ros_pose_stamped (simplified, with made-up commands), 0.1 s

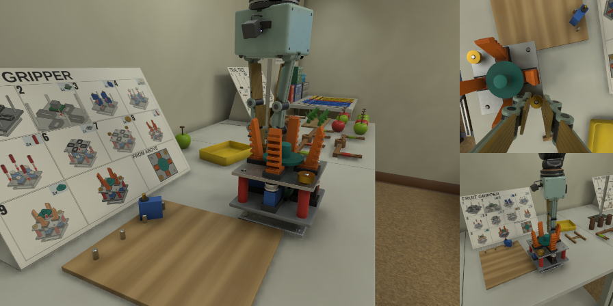R 699 -425 132, 0 0 -100, 74 -67 0, 24. Base. Camera 758 120 278, 3 -95 -31, -100 -3 2
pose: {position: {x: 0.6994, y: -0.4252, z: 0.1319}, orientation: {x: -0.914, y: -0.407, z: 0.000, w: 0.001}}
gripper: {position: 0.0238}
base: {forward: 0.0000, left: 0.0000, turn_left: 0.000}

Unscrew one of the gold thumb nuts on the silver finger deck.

pose: {position: {x: 0.6994, y: -0.4252, z: 0.1319}, orientation: {x: -0.822, y: -0.570, z: 0.000, w: 0.001}}
gripper: {position: 0.0000}
